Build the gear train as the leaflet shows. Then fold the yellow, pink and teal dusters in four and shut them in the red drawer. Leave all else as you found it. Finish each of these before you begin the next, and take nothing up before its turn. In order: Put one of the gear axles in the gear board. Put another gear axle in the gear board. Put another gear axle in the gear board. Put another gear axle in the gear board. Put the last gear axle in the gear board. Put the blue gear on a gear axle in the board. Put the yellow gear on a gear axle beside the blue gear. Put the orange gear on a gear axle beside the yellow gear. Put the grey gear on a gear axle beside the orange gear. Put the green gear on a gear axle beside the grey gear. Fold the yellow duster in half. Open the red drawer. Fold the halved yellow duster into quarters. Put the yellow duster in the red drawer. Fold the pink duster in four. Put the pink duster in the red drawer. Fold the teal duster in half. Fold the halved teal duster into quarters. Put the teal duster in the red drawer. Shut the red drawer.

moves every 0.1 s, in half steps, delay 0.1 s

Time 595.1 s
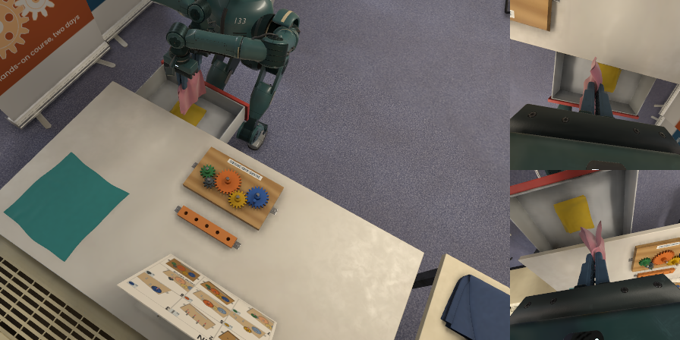C564 R456743466486595474588500452004e397686515 L446743444494599489412500548004e524691440

B500468501
B500470501
B500472500
B500474500
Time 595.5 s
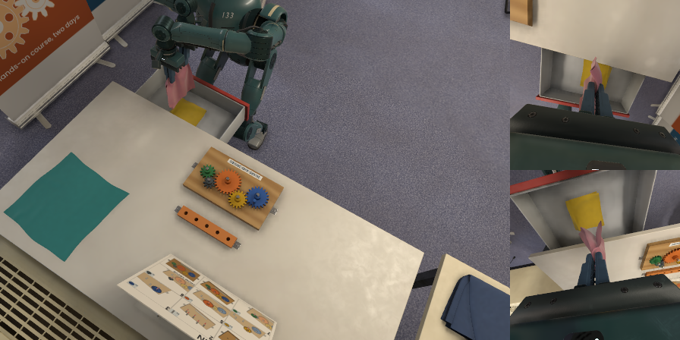C564 R445743472486595474588500453004e386686521 L435743451494599489412500547004e512691447

B500475501
B499477501
B499480500
B500482500
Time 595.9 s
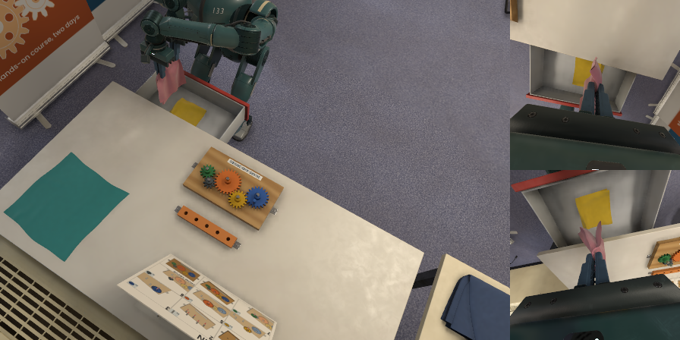C564 R436743477486595474588500453004e376686526 L426743456494599489412500547004e503691452

B500484500
B500486500
B500488500
B500490501
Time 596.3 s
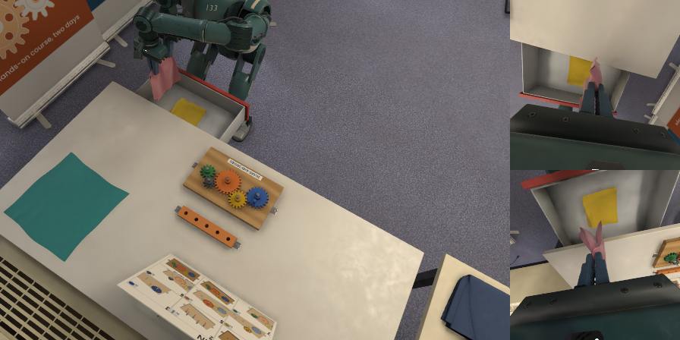C564 R430743481486595474588500453004e370686530 L420743459494599489412500547004e497691455

B500492501
B500495500
hold
hold
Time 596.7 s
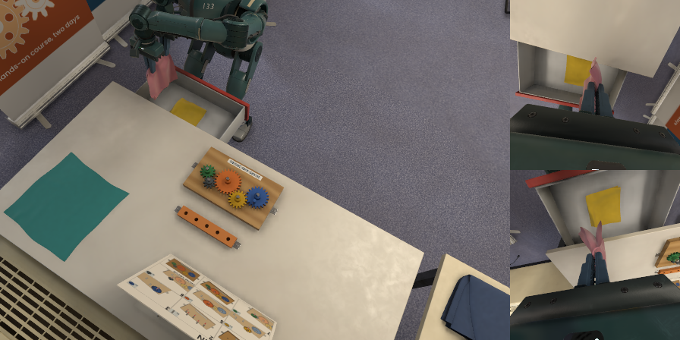C564 R427743482486595474588500453004e367686531 L417743461494599489412500547004e494691457

hold
hold
hold
hold
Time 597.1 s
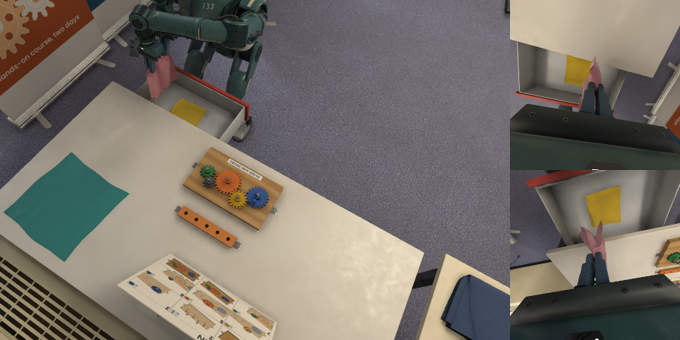C564 R427743482486595474588500453004e367686531 L417743461494599489412500547004e494691457

hold
hold
hold
hold
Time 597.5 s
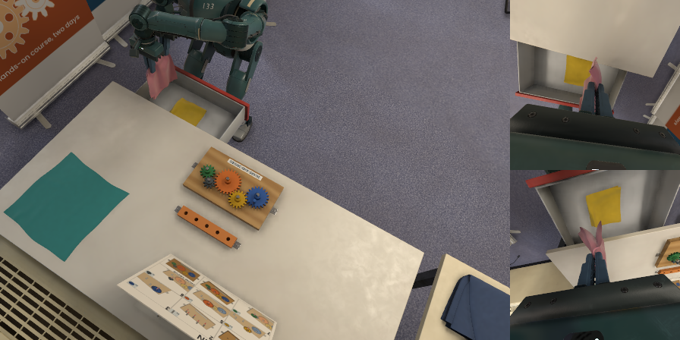C564 R427743482486595474588500453004e367686531 L417743461494599489412500547004e494691457

hold
hold
hold
hold
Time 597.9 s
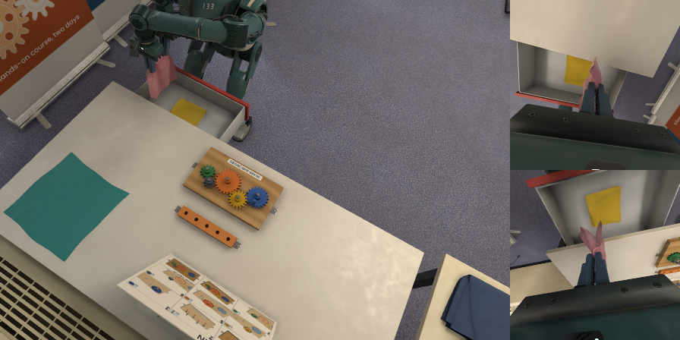C564 R427743482486595474588500453004e367686531 L417743461494599489412500547004e494691457

R498502504 L498502504
R497506510 L495506510
R495512518500502500500 L493512517500502500500
R492516523500504500500 L490516523
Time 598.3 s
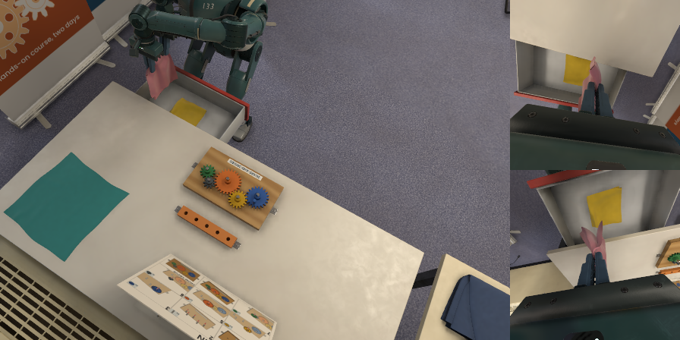C564 R426743484486595474588500453004e367686532 L416744462494599489412500547004e494691457

R490520529 L488518529500504500500
R487524533500504500500 L485522533
R485528535 L483526533500504500500
R486532531 L482530531
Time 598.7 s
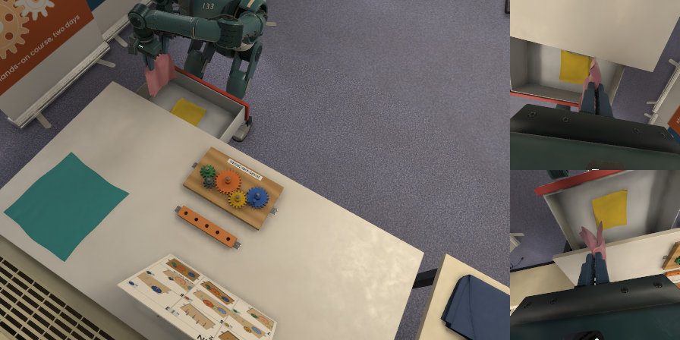C564 R424748490485595474587500450004e364687534 L413748468494599489413500549004e490691458

R482536525502502500500 L480536527
R480542521 L478542522
R479546518500502500500 L479546518
R477548514e479518510 L477548514
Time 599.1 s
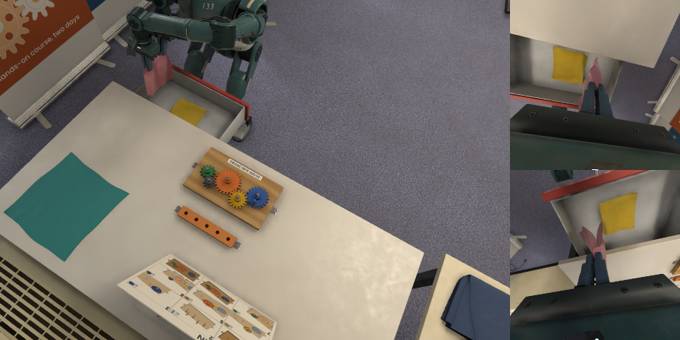C564 R420756495485596475586500449004e360690536 L409756474494599490414500550004e485693459

R477550512e481518509 L477550512
R479550512 L479550512
R481548511 L481548511
R481546509 L483546511
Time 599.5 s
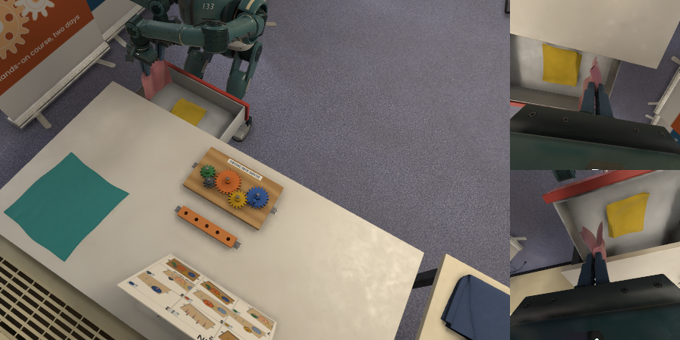C564 R416766498485595474586500449004e356695537 L404767476494599490414500550004e478698459

R481546509 L483546511
R483544511 L483544509
R485542511 L483540509502500502500
R485536509502500502500 L485536509
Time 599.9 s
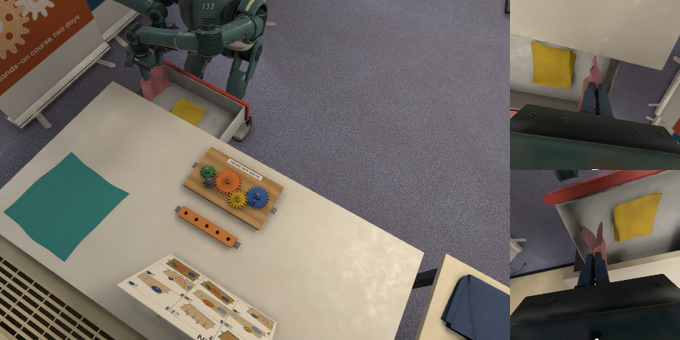C564 R412776500485595474586500449004e352700537 L401776478494599490414500550004e473703460

R485532507502500504500 L485532509502500502500
R485528507502500504500 L485528509502500504500
R485524509502500504500e500506498 L485526507502500504500
R485524509504500504500 L487524509504500504500
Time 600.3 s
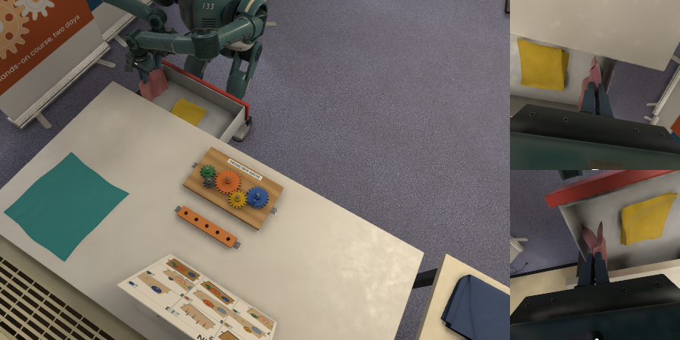C564 R409783502483596476586502449004e351704537 L398783480492599491414497551004e470707460

R487524507504500504500 L487522507504500504500
R487524507504500504500 L487524507502500506500
R492522505502500506500 L490522505502500506500
R496520504502500506500 L494520504504500506500
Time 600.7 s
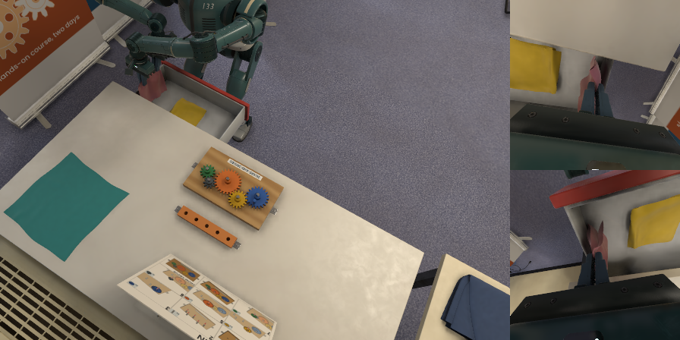C564 R406788503480595478586506449004e350706536 L395788482488599493414494551004e468710460

R500518500504500506500 L502518500506500506500
R504518496506500506500 L506518498506500506500
R510516495505500508500 L508516495503500508500
R513514493505500508500 L511514491503500508500
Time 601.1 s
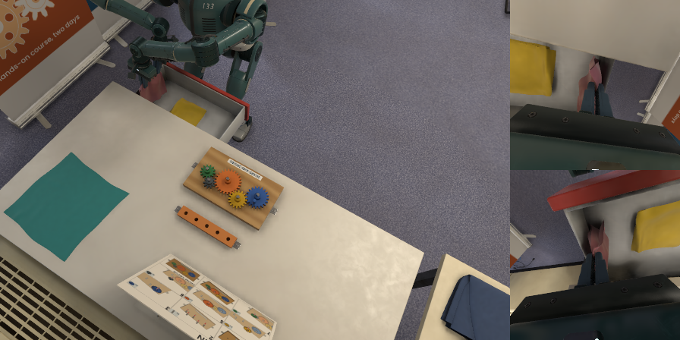C564 R406792503475595480586512450004e353708532 L395792482484599496414488550004e470713458

R515514493505500508500 L513514491505500508500
R515514493506500506500 L513514491505500508500
R515514493504500506500 L515514491505500508500
R513514491504502506500 L515514493506500506500
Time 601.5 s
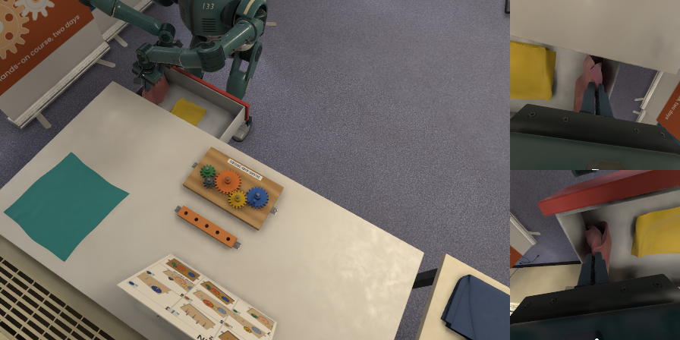C564 R409794502470594484585519450004e359709524 L398795480478597499415481550004e475715455

R515516491504500506500 L515514491504500506500
R515516491504500506500 L515516491504500506500
R515516491504500506500 L515516491504500506500
R517516491504500504500 L515516491504500504500
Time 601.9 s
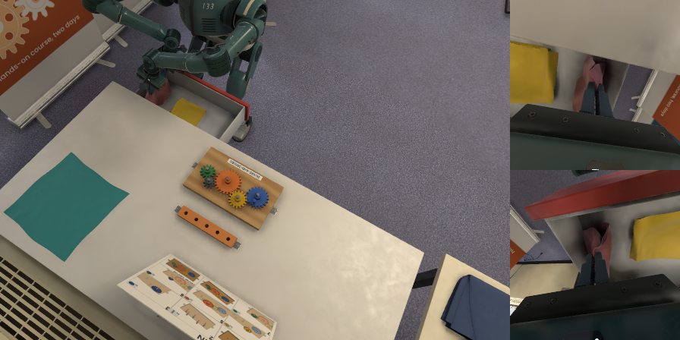C564 R412798500465593486584524451004e365711518 L401798478473596502416476549004e480717451

R517516491502500504500 L515514491502500504500e515502493
R517516491502500504500 L515516491502500504500
R517516491504500504500 L515516489504500506500
R517516491504500504500 L515516491
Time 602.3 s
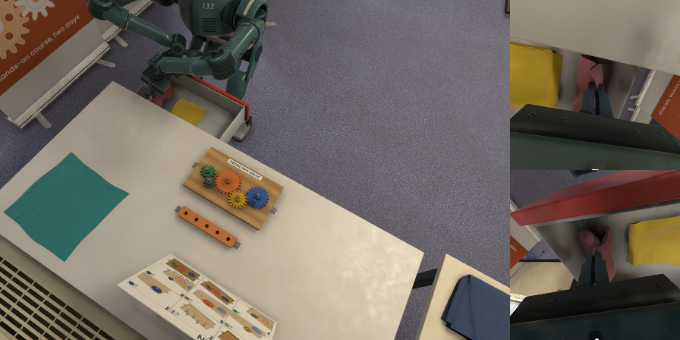C564 R416801498462592488583528451004e370714513 L404802477470595504417472549004e484718449

R515514491504500504500 L517516489504500504500
R515514491502500504500 L515514491502500504500
R517516491502500504500 L517514489502500504500
R517514491502500504500 L515514491502500504500
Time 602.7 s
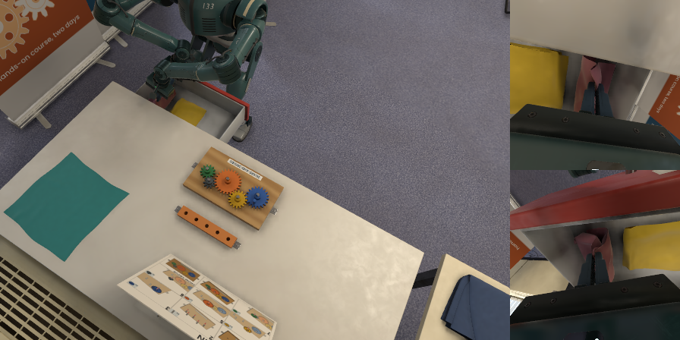C564 R419804496459591490582532452004e375717509 L408805475467594506418469548004e488720447

R515512489 L515514489502500504500
R517512489502500502500 L517512489502500502500
R517512491 L517512489502500502500
R517512491502500502500 L517512491502500502500
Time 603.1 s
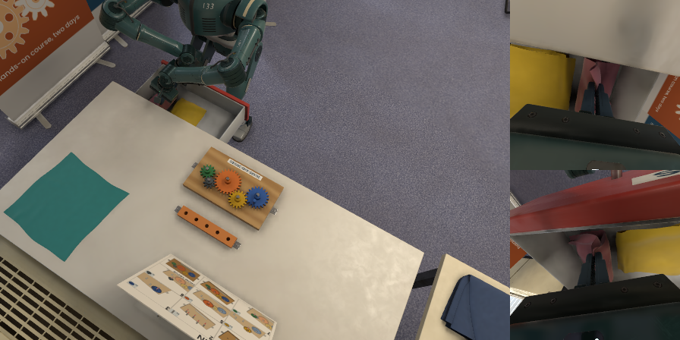C564 R423807494457590491581534452004e380720506 L411808473465594507419466548004e493722446

R517512491 L515512489
R517512491502500502500 L515510489502500502500
R517512491 L515512489502500504500
R517512491502500502500 L517512491
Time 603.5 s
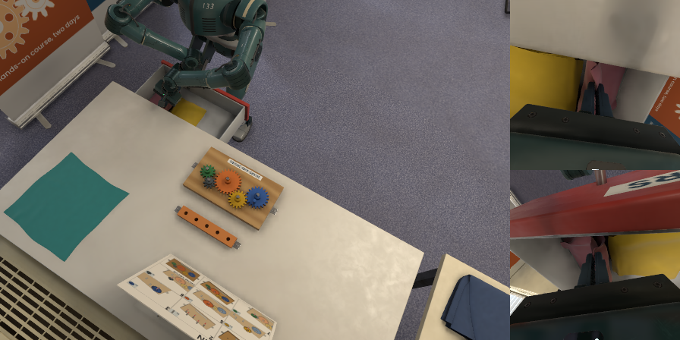C564 R426810492456589492580536452004e385722503 L415810470464593508420465548004e497724445

R515510491 L515510491
R513508493 L511508493500500502500
R508506495 L508506495
R506504496 L506504496
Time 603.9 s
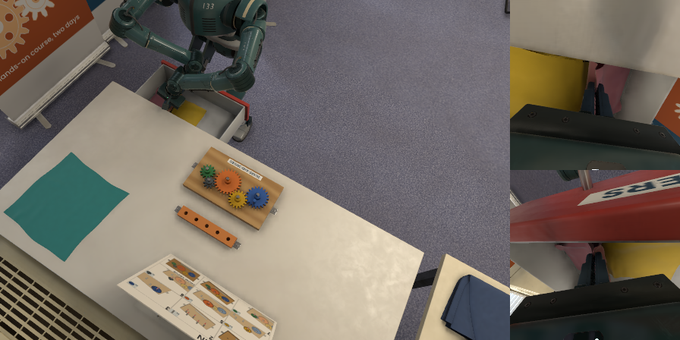C564 R429812490455589493580537453004e389724502 L417812469462592508420463548004e500726444

hold
hold
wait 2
R500500500500500502500
hold
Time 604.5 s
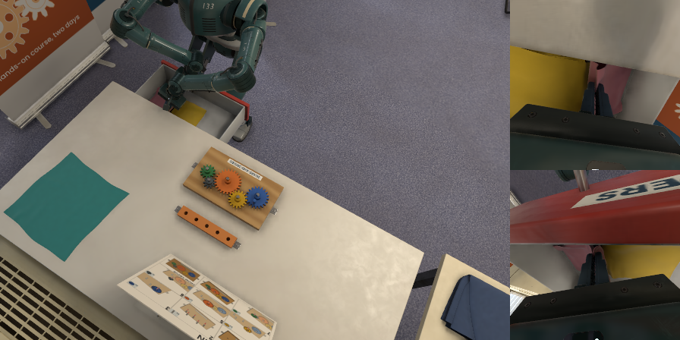C564 R429812490455589492580537453004e389725502 L418813469462592508420463548004e501726444

L500500498
R502500500
R504500498 L502500498
R506500496 L506500496e508494499
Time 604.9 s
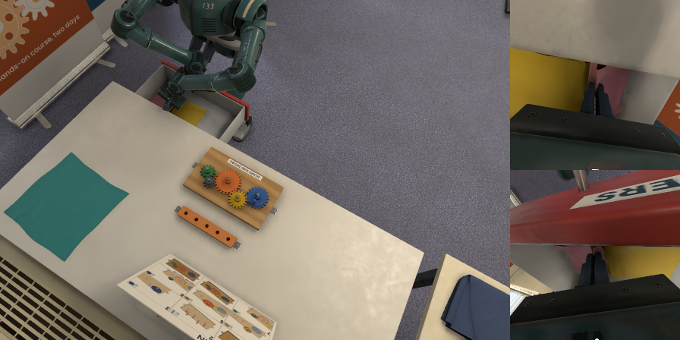C564 R429812490454589492580537452004e390725501 L418813468462592508420463548004e501726444

R508500495 L510500495e510492499
R513500493 L513500493
R515498493 L513500491
R513498493 L513498491
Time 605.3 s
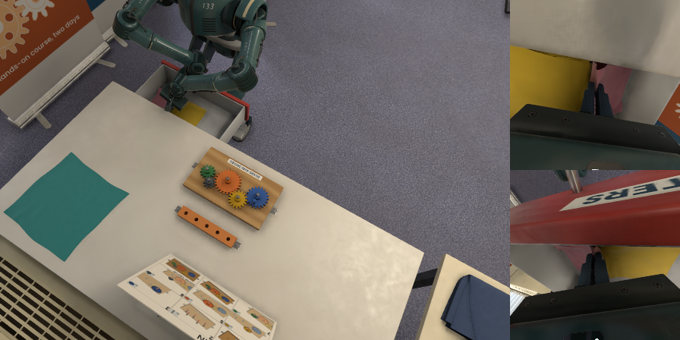C564 R432812489454589492580537453004e392725501 L420813467462592508420463548004e503725443

R513500493 L513498491
R515500491 L513500491
R515500493 L513500491
R510500495 L511500493
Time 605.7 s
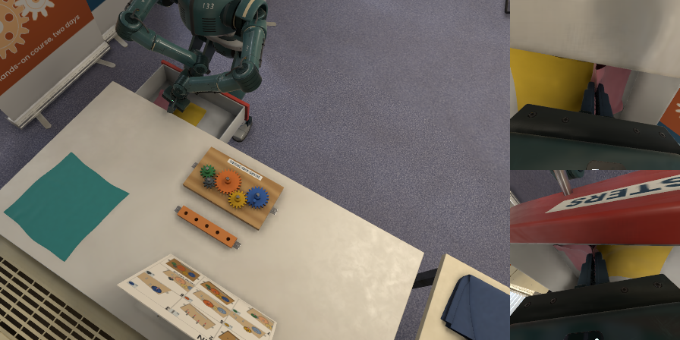C564 R435812487454588492580537453004e394726500 L423813465462592508420463548004e506725443

R508500495 L510500495
R508500497 L508500497
R506500498 L504500496
hold
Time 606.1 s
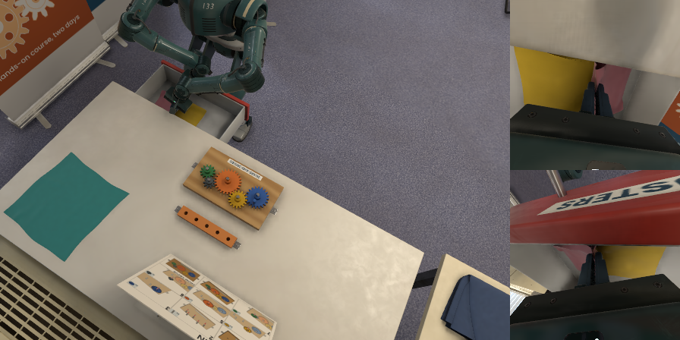C564 R436812486454588492580537453004e396727500 L425812465462592508420463548004e509725443

hold
hold
R502500498 L502500500502498500510
R504500498502500498512 L502500498500500500511
R506500496 L506500496500500500500
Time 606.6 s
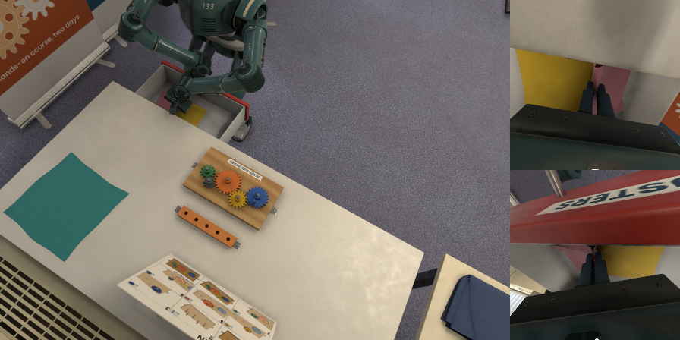C564 R437812486454589492580537453004e396727500 L425812464462592509420463547013e509725443

R506500494500500500517 L508500497500500500510
R508500495 L508502495
R510500495500500500509 L511502493500500500509
R515500491 L515500491
